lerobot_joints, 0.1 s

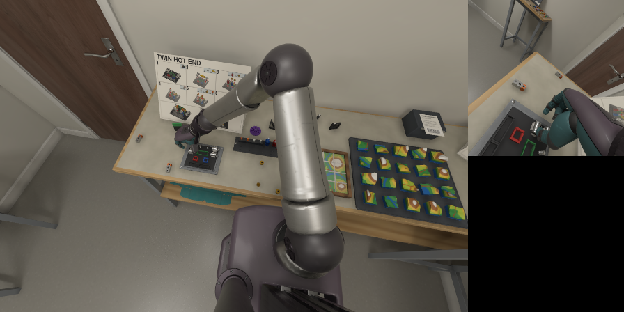R joints -22 56 26 95 46 12 -98, 405 425 52, 0 1 -100, 5 100 1, 17, tips 15 24 124, 16 69 125, 6 43 70, -10 41 62, -22 40 56. Torso joints 774. Base. Camera 6 164 791, 46 6 -88, 14 -99 0
{"j1.pos": -21.9, "j2.pos": 56.0, "j3.pos": 26.0, "j4.pos": 94.9, "j5.pos": 46.2, "j6.pos": 11.9, "j7.pos": -98.0, "grip.pos": 18, "thumb_x.pos": 14.8, "thumb_y.pos": 23.9, "thumb_z.pos": 124.0, "index_x.pos": 15.7, "index_y.pos": 68.6, "index_z.pos": 125.4, "middle_x.pos": 6.4, "middle_y.pos": 43.0, "middle_z.pos": 70.5, "ring_x.pos": -9.9, "ring_y.pos": 41.4, "ring_z.pos": 62.0, "little_x.pos": -21.6, "little_y.pos": 39.6, "little_z.pos": 56.1, "t1.pos": 774.3, "forward.pos": 0.0, "left.pos": 0.0, "turn_left.pos": 0.0}

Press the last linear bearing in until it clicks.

{"j1.pos": -24.4, "j2.pos": 57.0, "j3.pos": 24.7, "j4.pos": 92.6, "j5.pos": 46.0, "j6.pos": 12.2, "j7.pos": -96.4, "grip.pos": 18, "thumb_x.pos": 15.0, "thumb_y.pos": 24.6, "thumb_z.pos": 124.2, "index_x.pos": 14.6, "index_y.pos": 69.5, "index_z.pos": 125.4, "middle_x.pos": 5.8, "middle_y.pos": 43.2, "middle_z.pos": 72.3, "ring_x.pos": -9.9, "ring_y.pos": 41.4, "ring_z.pos": 63.1, "little_x.pos": -21.5, "little_y.pos": 39.7, "little_z.pos": 57.8, "t1.pos": 774.3, "forward.pos": 0.0, "left.pos": 0.0, "turn_left.pos": 0.0}
